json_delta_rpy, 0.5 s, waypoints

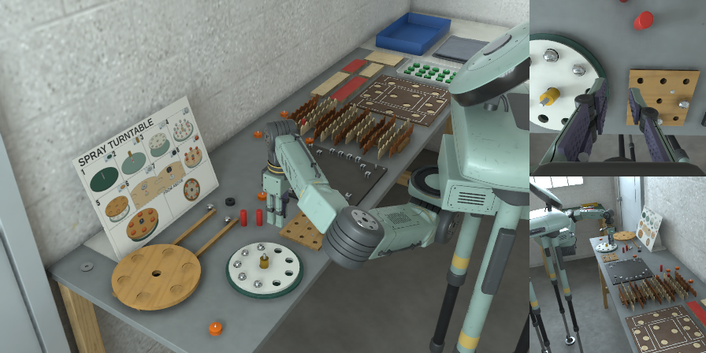R 605 -18 91, 1 0 -100, -35 -94 0, 28. Base. Camera 394 1103 992, 18 -81 -56, -98 -21 -1

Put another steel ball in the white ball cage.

{"arm": {"position": {"x": -73.8, "y": -84.3, "z": -10.7}, "rotation": {"roll": -0.3, "pitch": 0.4, "yaw": -0.1}}, "base": {"forward": -0.3, "left": 0.0, "turn_left": 0.0}}
